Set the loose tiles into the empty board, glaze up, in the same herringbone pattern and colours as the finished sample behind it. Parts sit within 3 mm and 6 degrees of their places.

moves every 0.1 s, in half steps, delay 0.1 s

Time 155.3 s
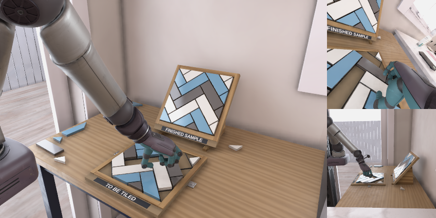C524 R497610406500600503598500520030t516515607i516578607m507544574r490540565l479539559e453493341

R470412604503486500500
R466434630504482501500
R461458647504478501500e514494569
R458478655503478502500e538518571
R458490659503478502500e550532575
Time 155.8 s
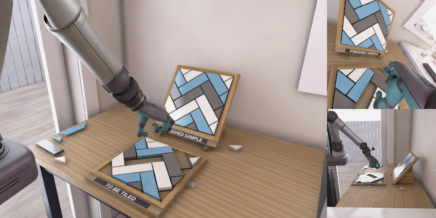C524 R491596429499600504595500531030t516515607i516578607m507544574r490540566l479539559e446483353

R456496661503478502500e551538583
R456498661504478501500e549542589
R456498661504476501500e544546593
R456498658504476501500e539550597
R456498658504478501500
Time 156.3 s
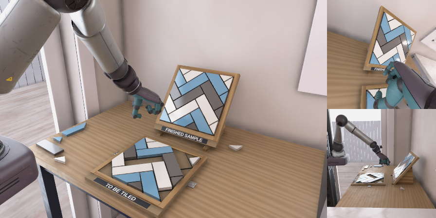C524 R483595461497600506589500546030t516515607i516578607m507544574r490540566l479539559e456490370

R456498658506478502500
R456500658505478503500
R458500659503478502500
R458498659503478502500
R458498659504478501500
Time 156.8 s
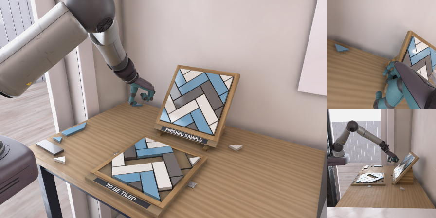C524 R475595494494600508581501559030t516515607i516578607m507544574r490540566l479539559e461501391

R458498659506478502500e494580609
R458500659506478502500
R459506657503478502500
R458518655503478502500
R460538649503478502500
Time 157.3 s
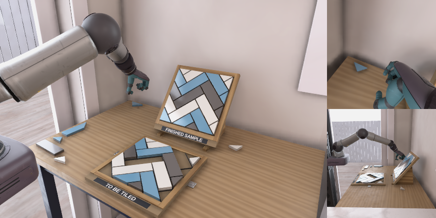C524 R467596527491599508570501571030t516515607i516578607m507544574r490540566l479539559e459516413

R467562629504482501500
R473586599504486501500
R483592564503490500500
R493580534
R500554514503498500500
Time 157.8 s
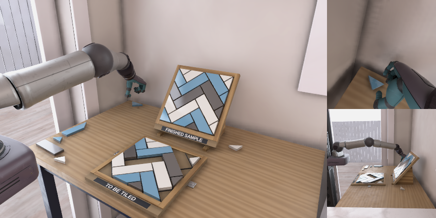C524 R461610549488599508562501579030t516515607i516578607m507544574r490540566l479539559e449538433

R500530503
hold
hold
hold
hold
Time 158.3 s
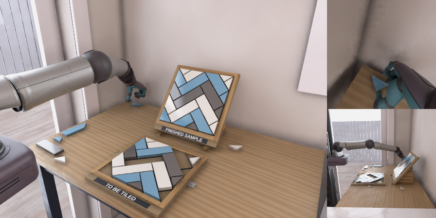C524 R461616550488599509561500579030t516515607i516578607m507544574r490540566l479539559e447543436

hold
hold
R501496496
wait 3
R502512497
R502526497
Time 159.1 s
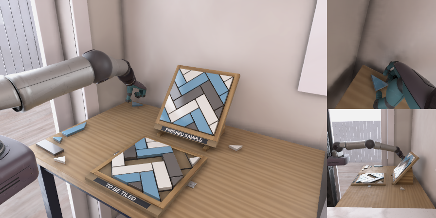C524 R461615550488599509561500579030t516515607i516578607m507544574r490540566l479539559e448543435

R502534497
R500532497
hold
hold
R500502497
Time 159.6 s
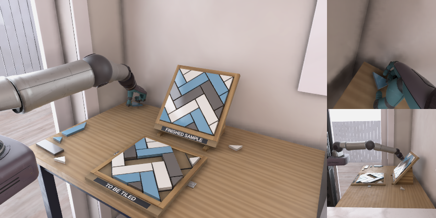C524 R461621550488599509561500579030t516515607i516578607m507544574r490540566l479539559e447546436

hold
hold
hold
Rt501504499i501495500
hold
hold
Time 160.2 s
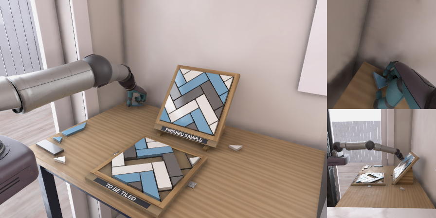C524 R461621550488599509561500579027t516517607i517575607m507544574r490540566l479539559e447546436

Rt500504500i500495500
Rt500504500i500495500
Ri500495500
Rt501502500i501495500
Rt500499499i500498499
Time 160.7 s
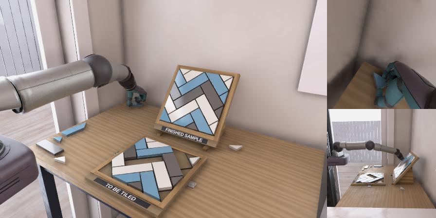C524 R461621550488599509561500579020t516522607i517570608m507544574r490540566l479539559e447546436

Rt500502499i501497499m500500497r500500497l500501498
Rl501500497
R500496497t500504499i501495499m500500497r500500497l501500497
R500492497m500500497r500500497l501501498
R500482497m500500497r500500497l500500498
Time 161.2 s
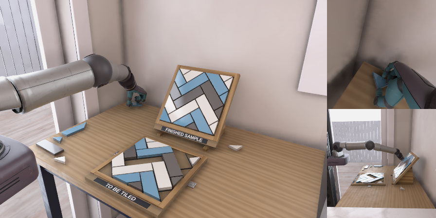C524 R461621550488599509561500579019t517522607i517569608m507544570r490540562l479539556e447546436

R501472496m500500497r500500497l500500498
R500462490
R498458479500502500500m500500497r500501498l500501498
R498458462500506500500
R499462443500508500500
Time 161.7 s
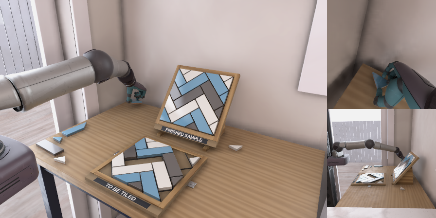C524 R461615548488599509562500579019t517522607i517570609m507544566r490541559l479540554e449542435

R498470424500510500500i501494497m500501499r499501499l500501499
R496476409500512500500
R494484392500514500500
R493490379500518500500
R492494367499520502500
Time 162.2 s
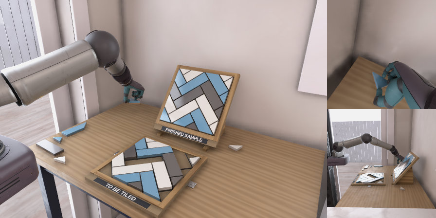C524 R460610530490599511569499572020t517522607i517569608m507545565r490542558l478541552e457524421

R493498355499520502500
R491498344499522502500e519424415
R492500337497524500500e514428412
R491500331497524500500e511432409
R490500328497524500500e506436409
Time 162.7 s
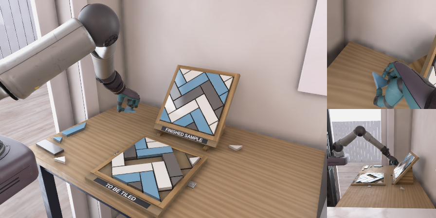C524 R459610503491599512579499562020t517522607i517569608m507545565r490542558l478541552e460511407

R490498325500524500500e502440405
R490498325500526500500e499446406
R489500327500526500500e494450405
R489500327499526502500e490454407
R489500327499524502500e487458405
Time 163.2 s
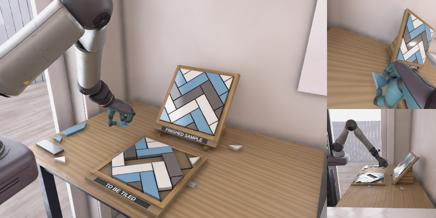C524 R457610468493599514588499547020t517522607i517569608m507545565r490542558l478541552e460499388

R489498327499524502500e482462401
R489500327498524499500e478464400
R490500328498526499500e475468398
R489504333498524499500e473474400
R489506344499522502500t498503499r500501499e475482401
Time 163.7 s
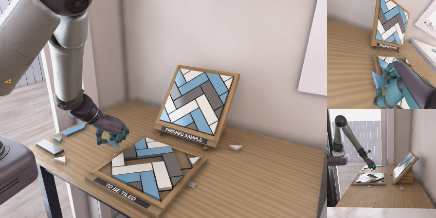C524 R455610433496599515595499531020t517522607i517569608m507545565r490542558l478541552e457491368

R490510370499520502500e482494416
R493514404500514500500e495506438
R494514439500510500500e504512461
hold
R498506486
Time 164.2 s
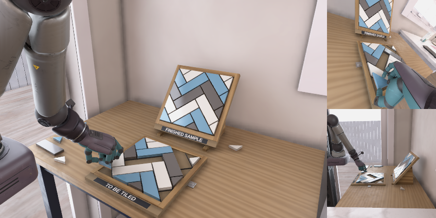C524 R453612411497599515598500520020t516522607i517569608m507545565r490543557l478541552e454491351

R498502496
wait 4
R500500500
hold
hold
R499510502
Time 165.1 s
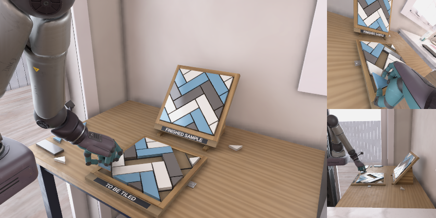C524 R453613411497599515598500520020t516522607i517569608m507545565r490543557l478541552e455491351

R499520502
R499524502
R500522500
R498516499500502500500
hold
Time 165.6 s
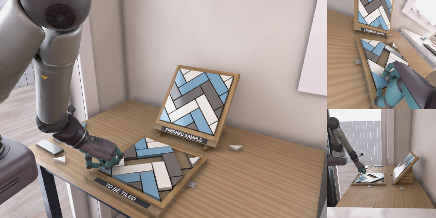C524 R453617411497599515598500520020t516522607i517569608m507545565r490543557l478541552e459496352

hold
hold
hold
Rt500502499i500497499
Rt499500500i500499500
Rt500498500i500502500
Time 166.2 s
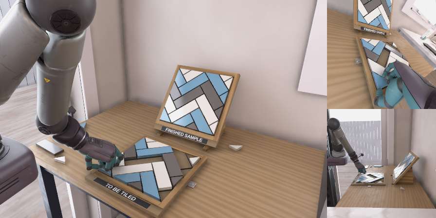C524 R453617411497599515598500519020t516522607i517569608m507545565r490543557l478541552e461498353

Rt499495500i500505500
Rt499493500i499509499m500499502r500500502l500500502
Rt500496500m500499505r500498504l500500503
Rm500500506r500500504l501498505
Rm500500506r500498506
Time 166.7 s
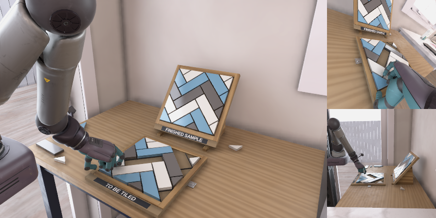C524 R453617411497599515598500519030t515516608i516578607m507544568r490541560l478541554e461497353

Rm500500505l500500502
Rt500500499l500500502
R500492503500498500500i500499500r500500502
R501480506500496500500l501499502
R509470521498486499500
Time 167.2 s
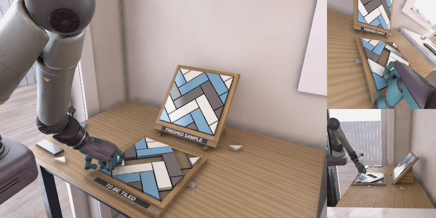C524 R453617411497599515598500519030t516516607i516578607m507544574r490540566l478540559e461497353

R517464544497472498500e449444506
R529466573494454498500e452448515
R539472597494440498500
R546480614492430497500
R549486621493424495500
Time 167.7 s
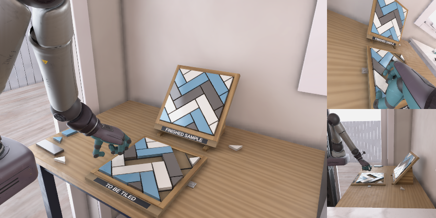C524 R459611425494599509587500549029t516516607i516578607m507544574r490540566l479539559e452487357

R551490625495422494500
R549494624495422494500
R549494624496422492500
R549494624496422492500
R547494620499424492500
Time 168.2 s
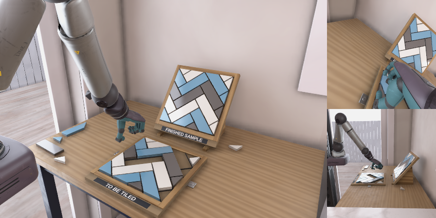C524 R470610451496600502549500587029t516516607i516578607m507544574r490540566l479539559e452486374

R543494612499428492500
R537496593499440492500
R526496570499454494500
R517498544500470497500e508518537
hold
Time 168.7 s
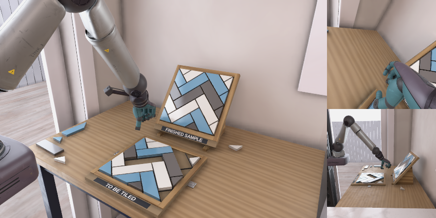C524 R477609469500600500511500599029t516516607i516578607m507544574r490540566l479539559e454491387

hold
hold
hold
hold
B499497500
R498498499 B497490500
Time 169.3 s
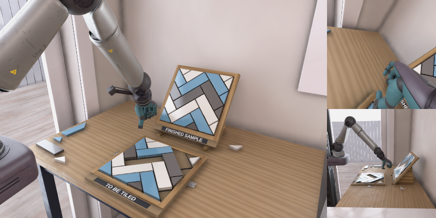C524 R478609470500600500509500600029t516516607i516578607m507544574r490540566l479539559e454492388

B494479500
B491468500
B488458499
B485451499
B484445500
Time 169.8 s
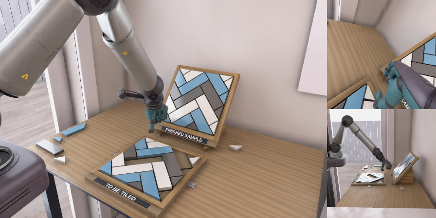C524 R491609459500600500509500600029t516516607i516578607m507544574r490540566l479539559e465492379

B483440500
B482438499
B481438499
B482440500
B483443500
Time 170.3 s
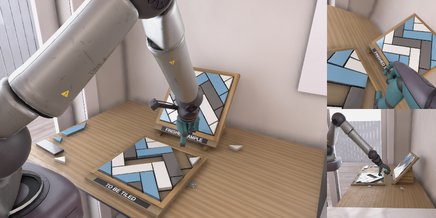C524 R517609436500600500509500600029t516516607i516578607m507544574r490540566l479539559e491492357

B485449499
B487456499
B490464500
B493474500
B496485500
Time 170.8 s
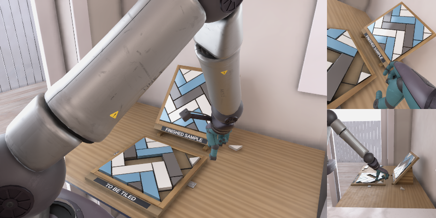C524 R538609418499600500509500600029t516516607i516578607m507544574r490540566l479539559e514492337

hold
hold
hold
hold
hold
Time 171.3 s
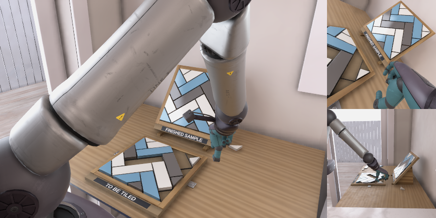C524 R539609418500600500509500600029t516516607i516578607m507544574r490540566l479539559e515492336

hold
hold
R498488499t500502499i500498500
R502474501t500505499i500495500
R509454509
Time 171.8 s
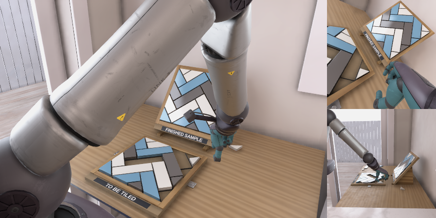C524 R539608418500600500509500600028t516517606i516576607m507544574r490540566l479539560e515492336

R521438522t500501500i500499500
R542434547t501503500i501498500m500500498r500500498l500500498
R563442570t500499500i500499500m499500500r500500499l501500500
R581462590t500501500i500496500m500500499r500500499l500500499
R590488601t501501500i500499500m500500501r500500501l500500501
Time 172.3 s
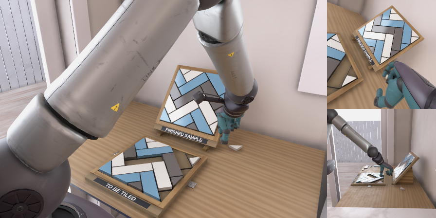C524 R546597426500600500509500600022t516521606i517572607m506544573r490540565l479539559e510488341

R588524600t500501500i500498500
R581556590i500501500m500500501
R561580566
R539590542
R521580522
